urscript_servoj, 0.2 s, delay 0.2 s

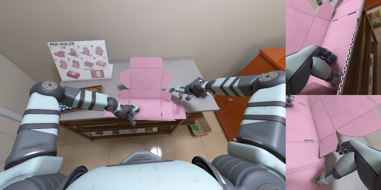R joints 109 43 19 88 -7 -16 -65, 519 -264 853, -14 18 -97, 82 57 -2, 81, tips 13 -10 103, 17 90 104, 4 90 105, -11 90 102. L joints 92 23 51 111 24 34 -56, 427 26 816, -4 3 -100, -78 63 4, 41, tips 12 -13 105, 18 -67 106, 3 -65 105, -10 -66 102. Torso joints 773. Base. Head -4 56. Camera 124 -8 1494, 56 -4 -83, -7 -100 0
servoj([1.9015, 0.7558, 0.3274, 1.5426, -0.1302, -0.2866, -1.1285]) # right
rq_move(0) # right
set_thumb([0.013, -0.010, 0.103]) # right
set_index([0.017, 0.090, 0.104]) # right
set_middle([0.004, 0.090, 0.105]) # right
set_ring([-0.011, 0.090, 0.102]) # right
servoj([1.6002, 0.3947, 0.8905, 1.9350, 0.4209, 0.5848, -0.9845]) # left
rq_move(127) # left
set_thumb([0.012, -0.013, 0.105]) # left
set_index([0.018, -0.067, 0.106]) # left
set_middle([0.003, -0.065, 0.105]) # left
set_ring([-0.010, -0.066, 0.102]) # left
set_torso([0.773])
set_base([0.000, 0.000, 0.0000])
set_head([-0.0705, 0.9761])

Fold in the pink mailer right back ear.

servoj([2.0096, 0.7378, 0.2535, 1.7658, -0.1504, -0.1054, -1.4178]) # right
set_thumb([0.012, -0.010, 0.103]) # right
set_index([0.019, 0.089, 0.105]) # right
servoj([1.5849, 0.3872, 0.8835, 1.9233, 0.4226, 0.5817, -0.9833]) # left
rq_move(102) # left
set_thumb([0.017, -0.007, 0.105]) # left
set_index([0.018, -0.068, 0.106]) # left
set_middle([0.003, -0.068, 0.106]) # left
